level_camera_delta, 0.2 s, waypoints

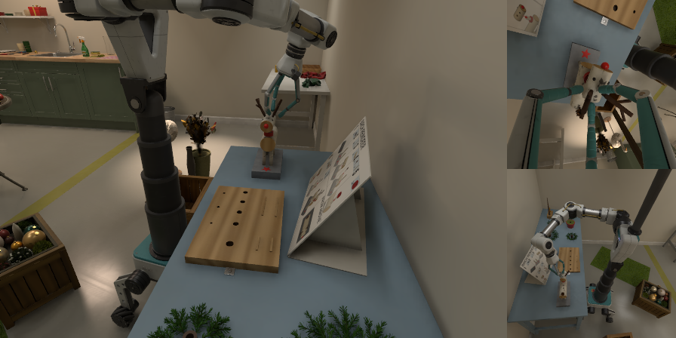R 76 286 989, -25 95 20, -89 -31 33, 32, tips 0 -24 199, 18 11 199, -19 11 199. Base. Camera 511, 0 46 89, 100 -1 0

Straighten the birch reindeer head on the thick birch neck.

R498501500500500500510t500495500i507504500m494504500 B500499500
